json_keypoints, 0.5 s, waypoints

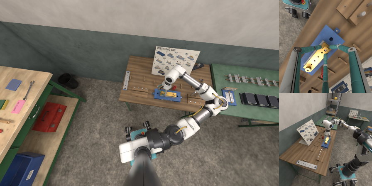R 421 -337 73, 0 0 -100, 96 -26 0, 32, tips 0 -22 200, 20 12 199, -19 11 200. Base. Camera 136 -25 937, 36 -9 -93, -26 -97 0
{"arm": {"points": [421.8, -337.1, 192.5, 396.1, -330.0, 72.6, 446.5, -343.8, 72.4], "thumb": [0.0, -22.5, 199.6], "index": [19.7, 11.6, 199.2], "middle": [-19.3, 11.1, 199.6]}, "base": [0.0, 0.0, 0.000]}

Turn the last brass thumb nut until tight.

{"arm": {"points": [421.6, -337.0, 192.7, 401.3, -332.2, 72.8, 440.5, -341.4, 72.5], "thumb": [0.0, -19.0, 199.6], "index": [13.3, 8.3, 199.7], "middle": [-13.4, 7.9, 199.7]}, "base": [0.0, -0.1, 0.000]}
